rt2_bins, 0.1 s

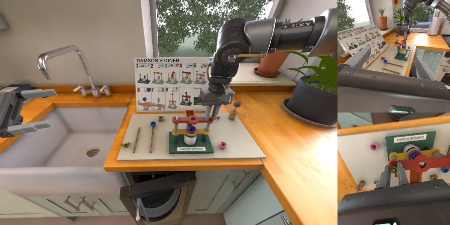R 525 -179 184, -1 0 -100, -14 99 0, 18. L 426 341 307, 40 -91 -7, -89 -37 -28, 110. Base. Camera 137 -1 510, 79 -1 -62, -1 -100 0

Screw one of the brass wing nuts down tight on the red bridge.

0 128 128 128 128 128 128 133 128 128 128 128 128 128 0 128 128 128
